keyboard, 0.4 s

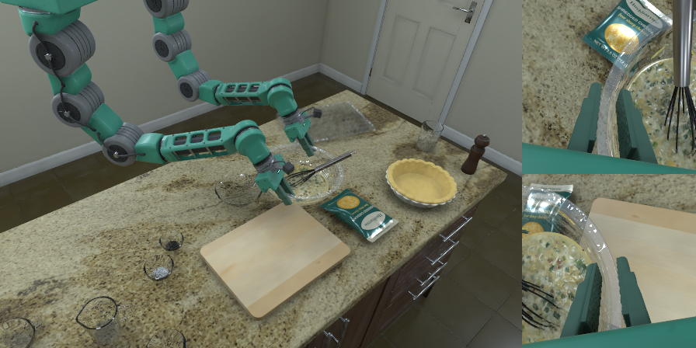R 119 819 841, 55 81 -18, -37 5 -93, 20. L 209 819 1077, 52 81 -26, -36 -6 -93, 20. Base. Camera 994, 2 65 76, 100 -3 0

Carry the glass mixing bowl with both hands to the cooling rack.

R> x20 L> x19 B 0 124 3.1
